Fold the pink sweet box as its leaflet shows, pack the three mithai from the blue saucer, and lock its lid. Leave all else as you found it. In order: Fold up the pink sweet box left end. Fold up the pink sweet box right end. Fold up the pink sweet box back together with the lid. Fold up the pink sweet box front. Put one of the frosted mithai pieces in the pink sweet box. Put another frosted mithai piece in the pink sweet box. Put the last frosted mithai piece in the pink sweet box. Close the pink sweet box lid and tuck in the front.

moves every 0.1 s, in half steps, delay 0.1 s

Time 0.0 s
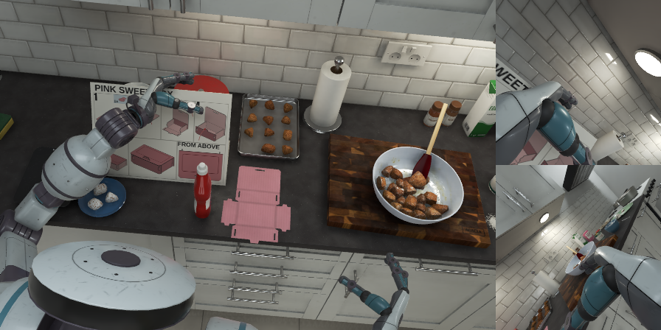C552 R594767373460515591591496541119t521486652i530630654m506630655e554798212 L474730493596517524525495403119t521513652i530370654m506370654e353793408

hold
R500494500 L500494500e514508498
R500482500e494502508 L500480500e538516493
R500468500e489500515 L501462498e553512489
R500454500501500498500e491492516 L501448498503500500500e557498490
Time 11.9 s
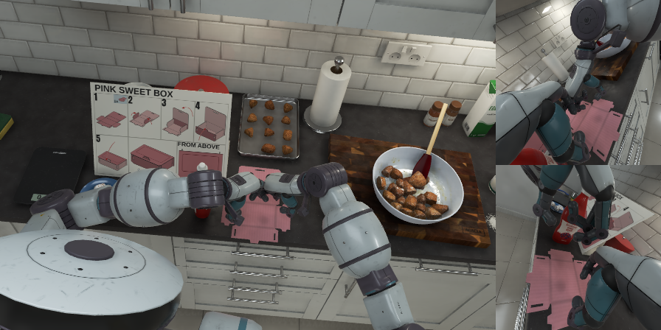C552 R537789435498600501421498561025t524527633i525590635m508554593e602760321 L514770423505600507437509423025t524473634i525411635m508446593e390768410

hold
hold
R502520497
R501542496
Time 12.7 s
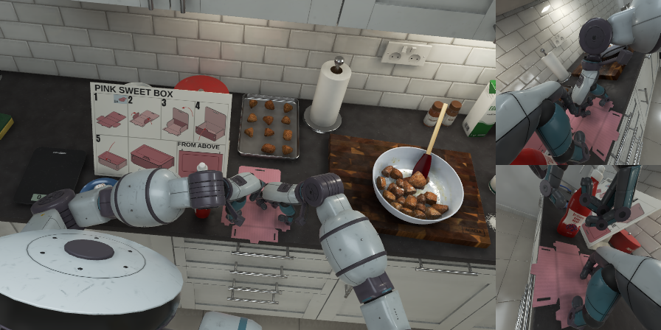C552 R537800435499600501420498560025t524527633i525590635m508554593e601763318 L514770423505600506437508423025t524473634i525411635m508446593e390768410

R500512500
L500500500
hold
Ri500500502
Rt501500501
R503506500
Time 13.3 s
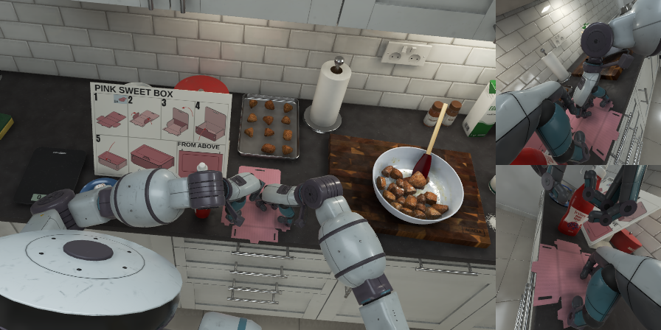C552 R537801435499600502420498560025t524527633i525589634m508554593e600764317 L514770423505600506437508423025t524473634i525411635m508446593e390768410

R506506499500496500500i499500502
R510506500500492500500
R514506501498488499500 L502502501
R519508501498486499500 L501510508
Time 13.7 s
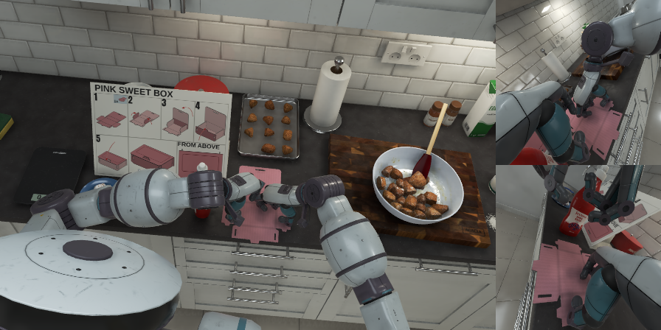C552 R538801435498600502418497557025t525527634i525589635m508554593e601764317 L514770423505600506437508423025t524473634i525411635m508446593e390768410

R522508501498484499500 L500520517e487500498
R523508502498480499500t499500500 L498528523e481502496
R525508503498480499500 L498536530e480508493
R523508502498480499500 L498542530e481512489
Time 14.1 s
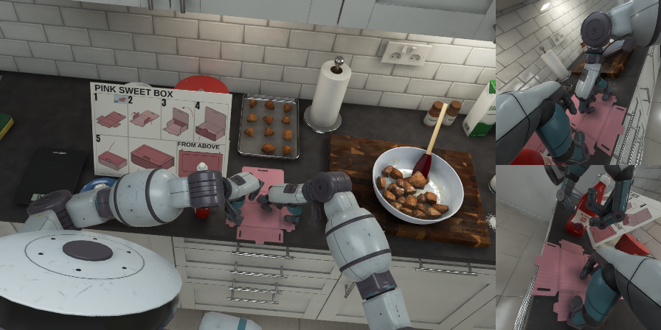C552 R542801435498600502411497545025t524527634i525590635m508554593e601763319 L513774426505600506437508423025t524473634i525411635m508446593e388768409

R524508500498480499500 L500542527501500498500e483512490
R524506500500480497500 L501542523
R522506501500482497500t500499500i500500501 L500546517
R519506501498484499500 L499540512
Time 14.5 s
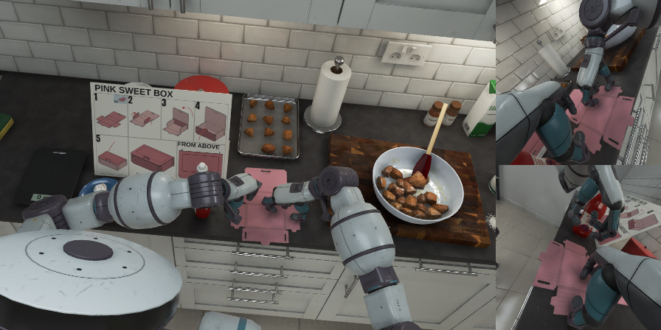C552 R546801435498600502405497532025t524527634i525590635m508554593e600762322 L513784432505600507437509423025t524473634i525411635m508446593e384770407

R514508501497486498500 L501534506
R513508499498490496500 L500526503
R510508500500494497500 L500518503
hold
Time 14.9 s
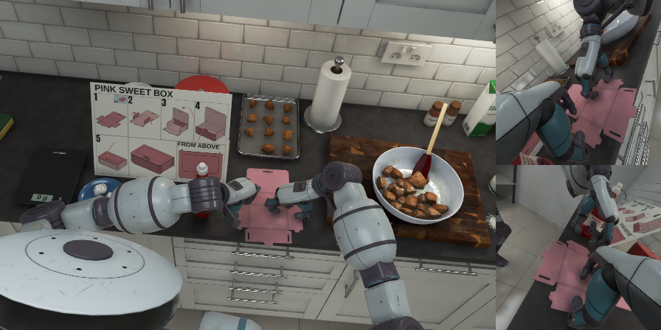C552 R548801436498600501403498523025t524526633i525590635m508554593e600761325 L513791433506600507437509423025t524473634i525411635m508446593e383773405

hold
R503508500498500499500
L502502501
hold
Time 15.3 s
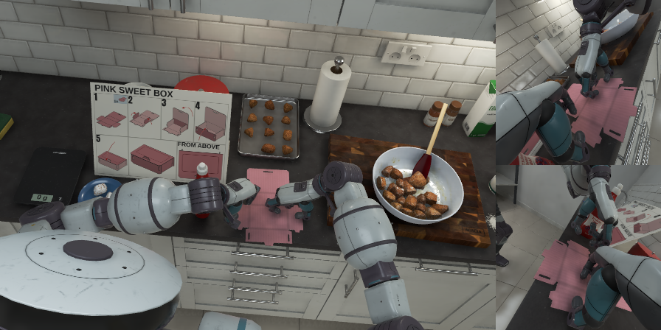C552 R548801436498600501403497523026t524526633i525590635m508554593e600761325 L513791433506600507437509423025t524473634i525411635m508446593e382774404

hold
hold
Ri500499501
Ri500498500
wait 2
R503506500
R503500500 L504506505
R503488500 L508512513500498500500
R498482496500500503500 L512520521
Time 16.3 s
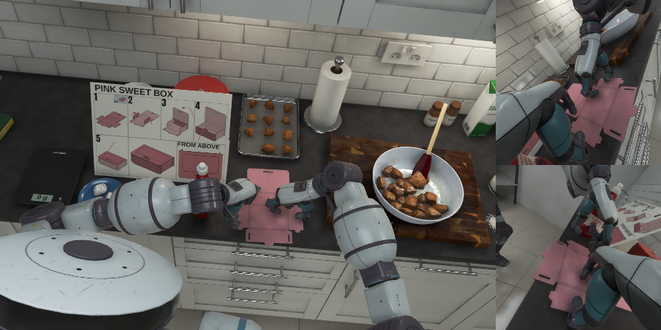C552 R549801435498600501403498523025t524526633i525589635m508554593e600761325 L513792433506600507437509423025t524473634i525411635m508446593e382774404

R493482490503500510500i500501500 L514528528
R487494483502500511500 L513530529
R487502481 L511524523
R489510485500500503500 L507518515e503496502
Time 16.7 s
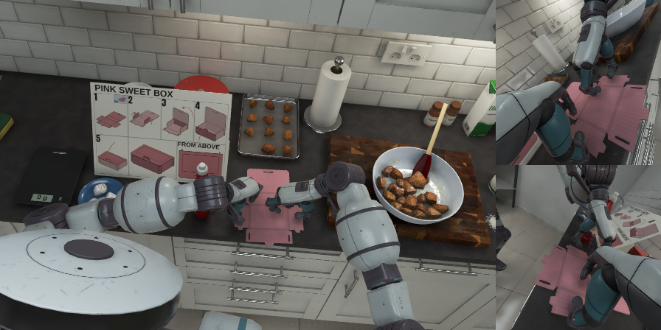C552 R547798433493600502403493523025t524526633i525589635m508554593e601761323 L516797439505600507438509422025t524473634i525411635m508446593e385775404

R495516494 L502520507500500500500
R498516499 L499518502
R500512500 L498516499
R502508501 L501510498
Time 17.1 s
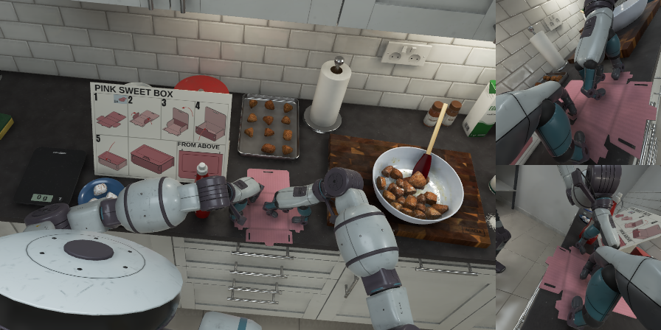C552 R546800431492600502403491523025t524526633i525590635m508554593e601762321 L517801441505600506438508422024t524473633i525411635m508446593e385775404

L502510497
R505506504500500500500 L504508495
R507506508 L505508489
R509506509 L509508484t502502501
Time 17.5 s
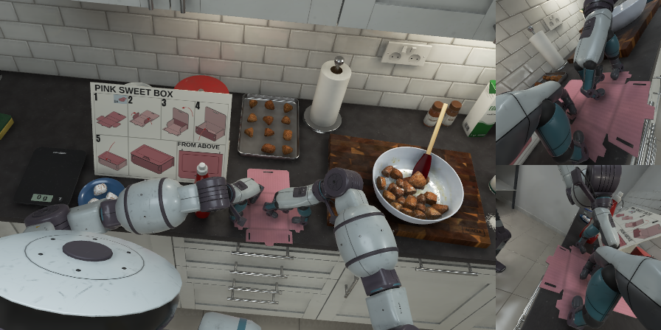C552 R546801432492600502403492523025t524527633i525590635m508554593e600762321 L517801440505600506438508422023t523472632i525411635m508446593e385775403

R509504509 L510508480
R511504508 L511508478t503503502
R512506511 L514506478
R510506510 L514506478
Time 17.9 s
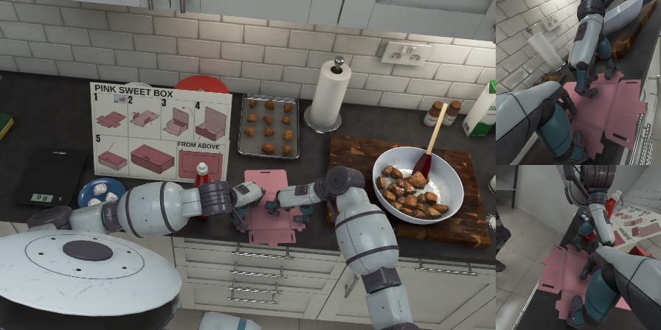C552 R547801433492600502403492523024t525527633i525590635m508554593e600762322 L518801436505600506437508422023t523472632i525411635m508446593e387776403

R510504510 L514508478t503503503
R509504509t498498502 L513508479t503503503
R506504509 L511508481t503504503
R504506508 L511510485
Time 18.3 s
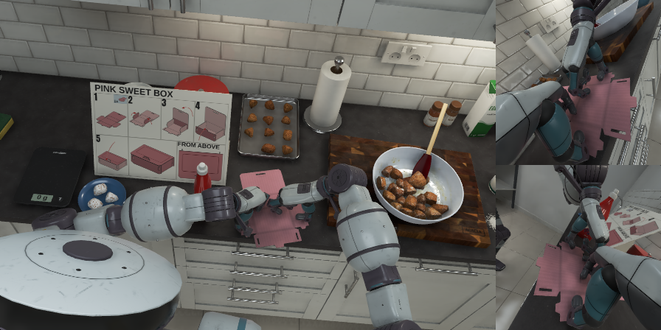C552 R549801435492600502403492523024t525527633i525590635m508554593e600762324 L521801432505600506437508422023t524472633i525411635m508446593e389778402

R505506506 L508510489
L507510490i500500501
hold
Ri499501500
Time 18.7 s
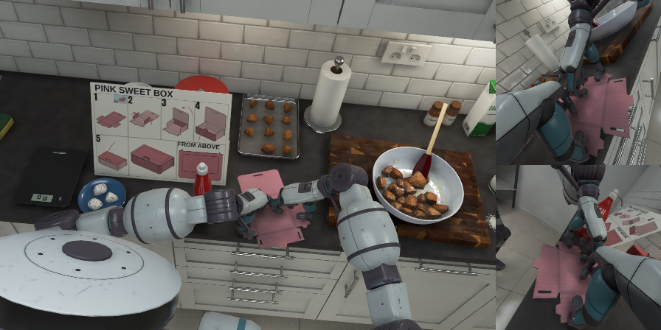C552 R550800435492600503403492522024t524528633i526589635m508554593e600762324 L522801431505600506438508422024t524473634i525410635m508446593e391778402

Rt499497501
hold
R501506506i498502499 L506510492t502504501
R501506508 L505510489
R500506510i498502500 L508510486i500502499
R499506512 L507510483
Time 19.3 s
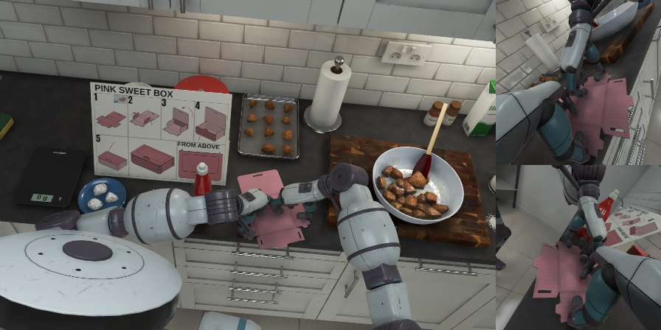C552 R550801436492600503403491521024t524527633i525588635m508554593e600762324 L522801430506600505439508421026t524474633i524409636m508446593e391779401

R499504512t498497502e500496510 L509508481
R499502512i498503500 L509504484t502503502
R500496510t498497502 L507498488i501504500e501492506
R500486507i497504500 L507490490
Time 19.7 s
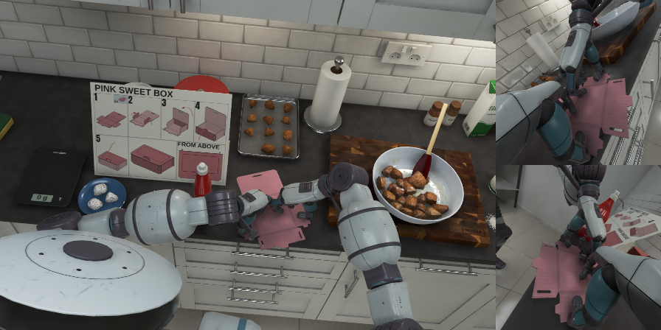C552 R550800436492600504402491520024t524527634i526588635m508554593e600761324 L523801430506600504440507420027t525474634i525409635m508446593e392780401

R495484504493506492500 L492484497
R490488497491508479500t501501499 L468488506t498498499
R488494496490508476500i497503499 L452494515506508502500i501503500
R492498497493506485500t501502499i498501500 L451500519t498497499
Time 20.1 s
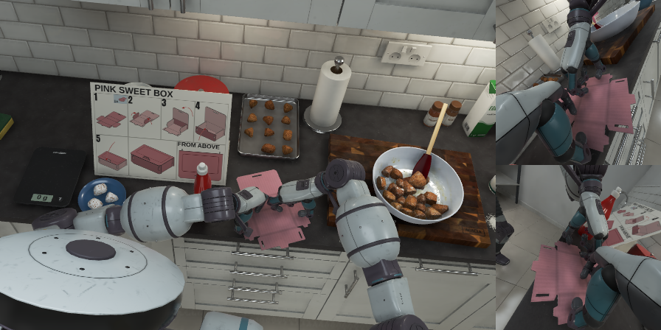C552 R550798436501600502402500522028t523525634i524592635m508554593e601759326 L519798431506600506439508421026t525475634i525412635m508446593e389778402

R498504499i500498500 L465504514i499498500
hold
R503502500
Ri500499500 L503502500
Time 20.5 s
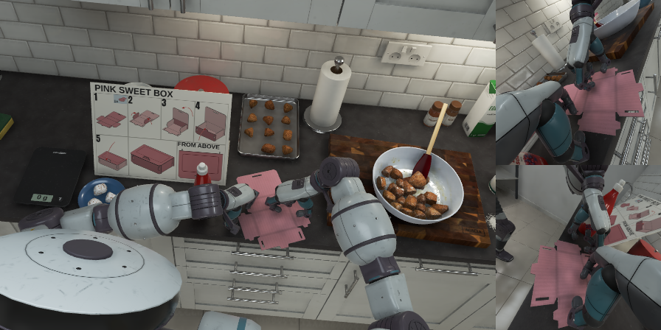C552 R549798435505600500403505524026t524527634i525590635m508554593e601758327 L513798433506600507437509423024t524473634i525411635m508446593e381777401

hold
hold
hold
R500502500 L498502499
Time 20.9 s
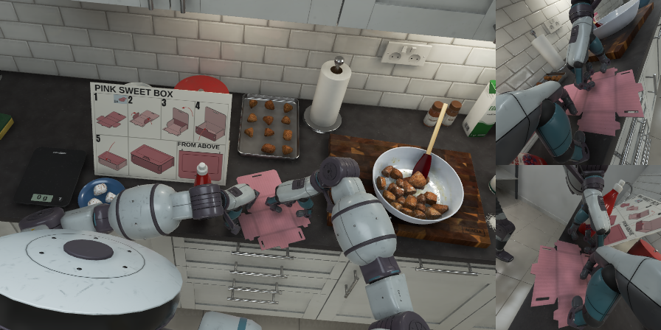C552 R549798435505600499403505524025t524527634i525590635m508554593e601758327 L513798433505600507437509423024t524473634i525411635m508446593e381777402

hold
hold
hold
R500508500500502500500 L500506503498504499500
R503514500499506502500 L501512506498508499500
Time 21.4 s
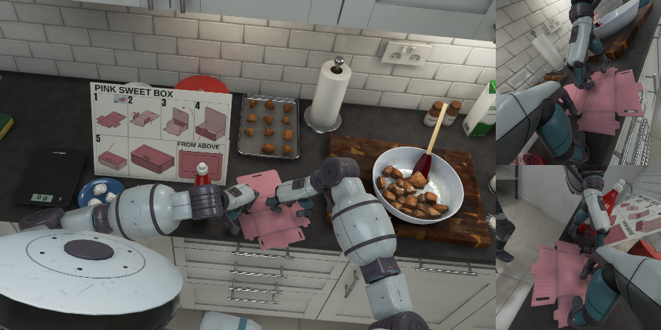C552 R549798435505600499403505524025t524527634i525590635m508554593e601758327 L512798433505600507437509423024t524473634i525411635m508446593e381777401

R504518498 L499518504e490496503
R503518500 L499518502500502500500e494498501
L500512500
R501510498 Lt500501500
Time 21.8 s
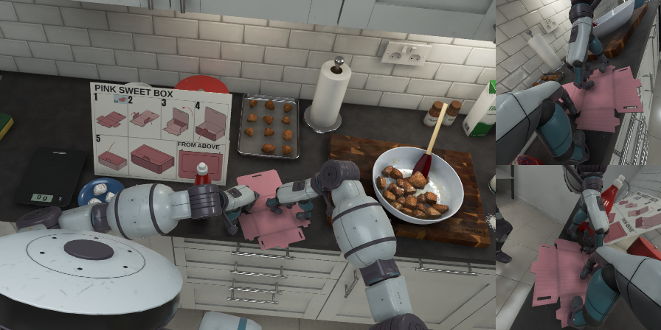C552 R549801435504600499404504527025t524527634i525589634m508554593e601759326 L513801434506600506434509425024t524473633i525411635m508446593e380776402

hold
hold
R503512500 L506506502
R503514500 L512506504
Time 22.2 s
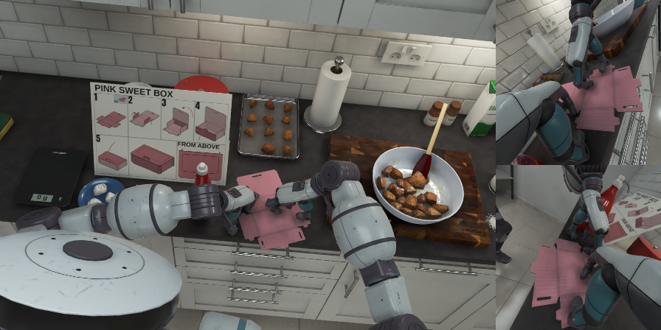C552 R549801435503600499404503527025t524527634i525589634m508554593e601759326 L512801434506600506434508425024t524473632i525411635m508446593e380776402

Ri499501503 L515506506t501501502
Ri499502503 L518506506
L514506505t501501502
hold
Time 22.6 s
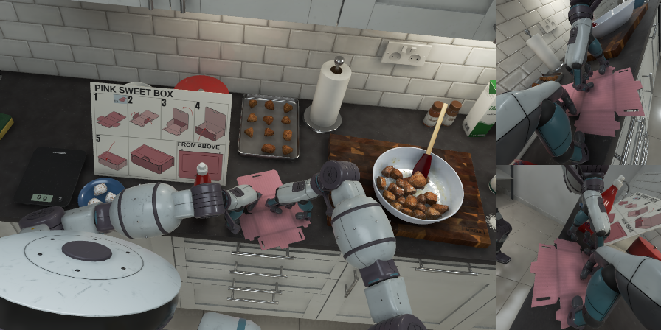C552 R549801435503600499404503527024t524527634i525588634m508554593e600759326 L515801434506600506434508425025t523474633i525411635m508446593e382776402

Ri499504504
Ri499505504 Lt503500500
hold
Ri499506504 L506502502t503499500
L506494502t503499500
L506488502t504499500
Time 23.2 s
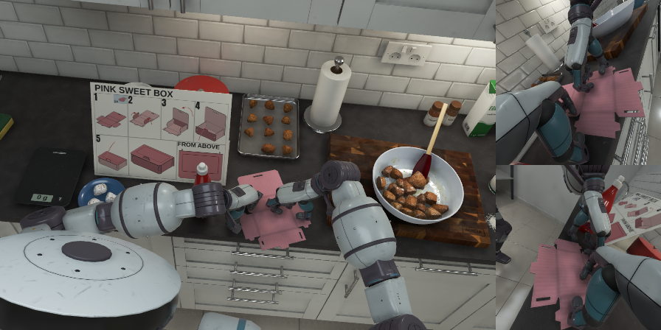C552 R549801435503600499404503527024t524527634i525588634m508554593e601759326 L515801434505600506434508425026t523474634i525411635m508446593e383776402

Ri498507504 L506484502500498500500
L508482503500490500500t503498499
Ri498508504 L508482506500482500500
L510482507498476499500t503497498
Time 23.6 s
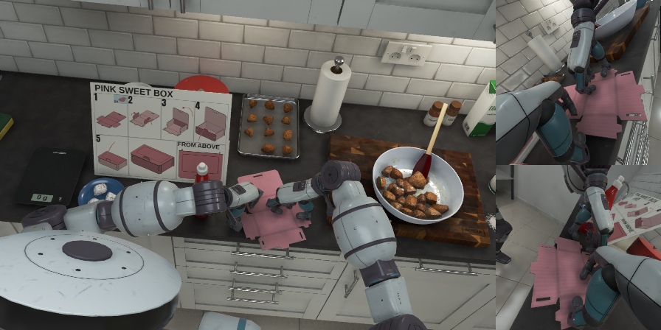C552 R550801435503600499404503527024t524527634i525588634m508554593e601759326 L515798435505600506436508424026t524475634i525411635m508446593e384776403

L509484509498472496500
Ri498509504 L510488510496470492500
L512492511494470488500t502497499e525516489
L513496512492470487500e525518486
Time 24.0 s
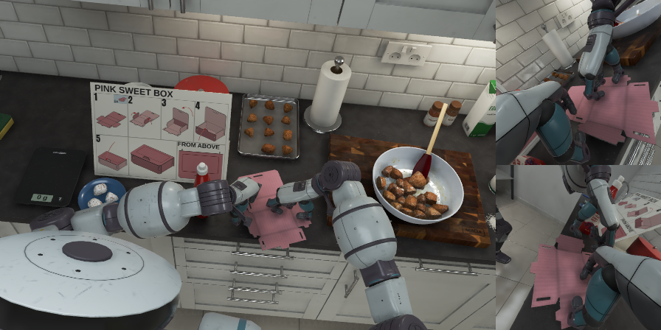C552 R550801435503600499404503527024t524527634i525588635m508554593e601759326 L516794436508600505451508413025t525474633i525411635m508446593e389778402

L513502512491470486500e524522480
Ri498509504 L513508512489470485500t501498501e522526477
L513510509490470483500t499500501e520530473
L513506509493470480500t498502501e518530471
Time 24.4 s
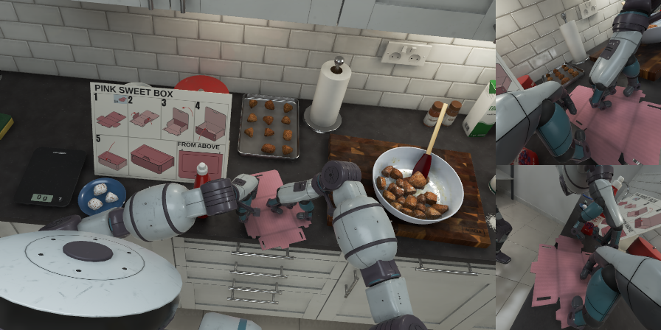C552 R550801435503600499404503527025t524527634i525589635m508554593e601759326 L519793437517599501469506405023t526472632i525411635m508446593e394782398

L516508509494472478500
Ri498509505 L519510511494472478500
L520514510494472478500
Ri498510505 L520520507497472478500
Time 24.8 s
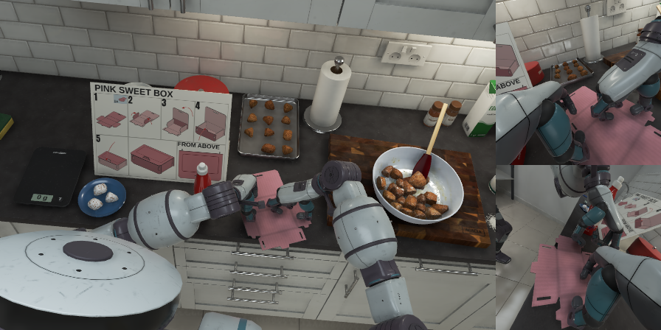C552 R550801435503600499404503526025t524527634i525589635m508554593e601759326 L523794439534594500494502400024t525473633i525411635m508446593e398789392

L517524507498474479500
L515526506499484487500
L512524507501494496500e504506491
Ri498510504 L509524504
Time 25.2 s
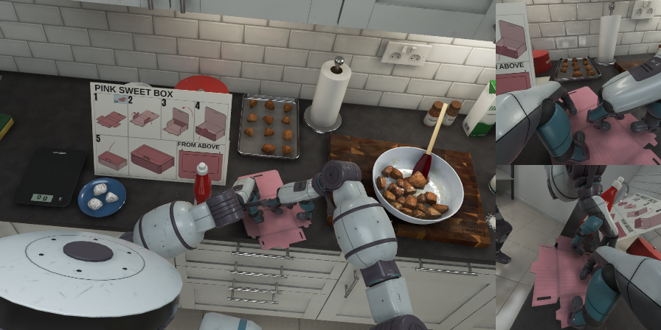C552 R550800435503600499404503526025t524527634i525589635m508554593e601759326 L527798440547588504511499401024t525473633i525411635m508446593e402796383

R497516500 L505524504
R497504500 L502518501
R500492507500500500500 L500512503
R516486539505500511500 L500512503
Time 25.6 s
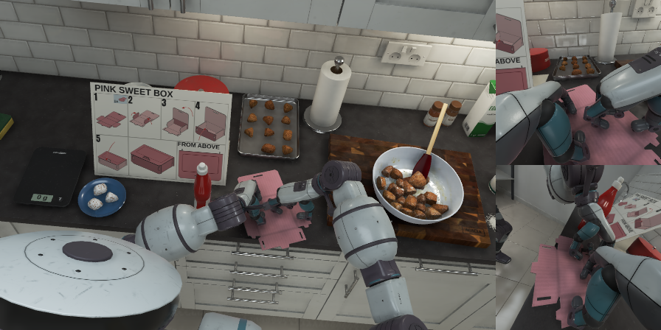C552 R550800435503600499404503526026t524527634i524592636m508554593e601759326 L529801441547588505511500401024t525473633i525411634m508446593e402796383

R533488566506500522500i500501500 Li500499501
R542500555504500518500i501493497 Lt499500501
R540512529i501492497 Lt498500501
R526518509i501494497 Li499499502
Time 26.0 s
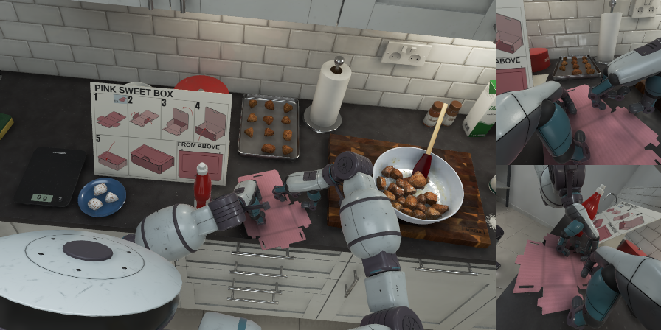C552 R555798445491600502404491526028t524527634i524596638m508554593e598760332 L529801441547588505511500401024t525473633i525411634m508446593e402796383

R509520501 Li499498502
R497516500
R490508500
R485506497 Lt497501501
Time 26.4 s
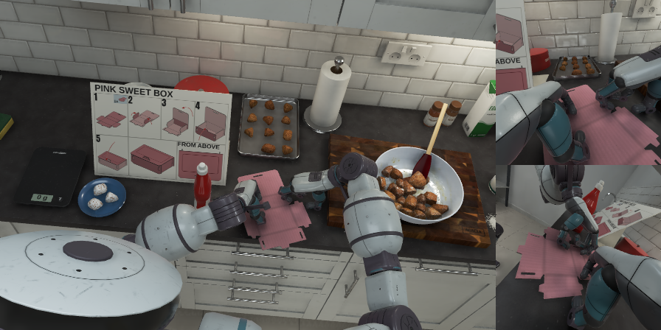C552 R558801446491600502404491526025t524527633i525590635m508554593e597761332 L529801441547588506512500401024t525473633i525411635m508446593e402796383

R485506497
R488508496 Li499497502
R491508499t503503499
Lt499501501
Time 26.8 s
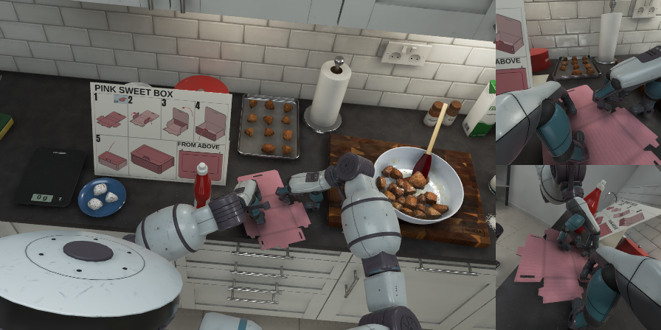C552 R556801445492600503404492526028t522524634i525590635m508554593e597761332 L529801441547588505512500401024t523473633i525411635m508446593e402796383

Rt504504499
hold
R494506501t504504499
R494500501 Lt500502501
R494492501t504504499
R493488500t504505499
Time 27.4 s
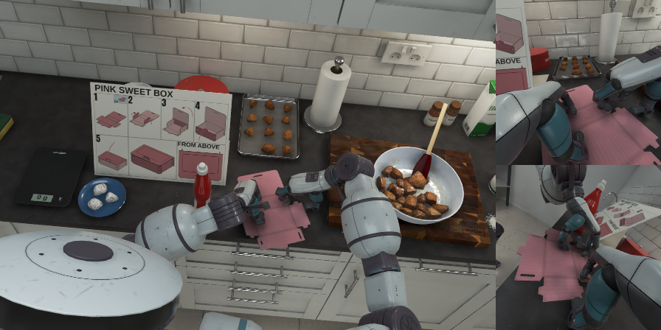C552 R556801445492600502404492526027t524525634i525590635m508554593e597761332 L528801441547588505512500401024t523473633i525411635m508446593e402796383

R492484501500502500500
R492484501500510500500t503506498
R492482504499520502500 Lt500501501
R489484505499524502500 Lt501501501
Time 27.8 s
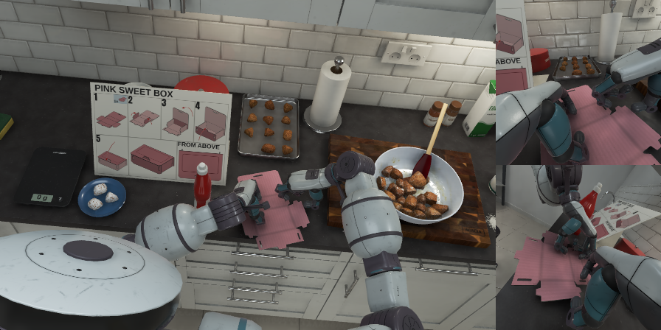C552 R555797445492600503405492531026t525526633i525590635m508554593e598760331 L528801441547588505512500401025t523473633i525411635m508446593e402796383

R488486506498526503500t501506498
R486488505492528504500e509496487
R485492504487530508500e507496490 Li499497501
R486494505486530509500t499499501
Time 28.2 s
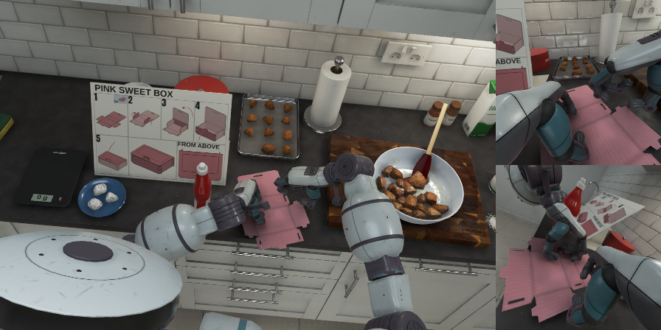C552 R553793446490600499413492549021t526531632i525590635m508554593e600759328 L528801441547588506512500401025t524474633i525410635m508446593e402796383

R490496503484530508500t498496502
R490502503484528508500
R489506502483528510500
R487508501482528511500
